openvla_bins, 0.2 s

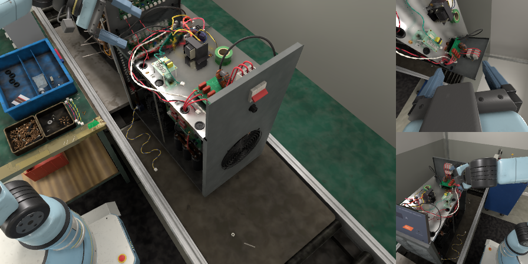R -185 -277 746, 85 32 42, 53 -56 -64, 94. Camera 1184, -1 -54 -84

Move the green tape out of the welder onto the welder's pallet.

140 124 135 149 130 148 255
